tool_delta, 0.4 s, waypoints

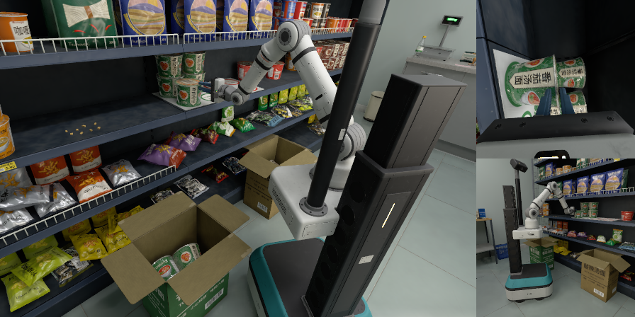R -151 392 1304, -85 0 52, 0 -100 0, 16. Base. Camera 1330, 4 52 85, 100 -8 0

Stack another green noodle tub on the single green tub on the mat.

R501504476 B500500500
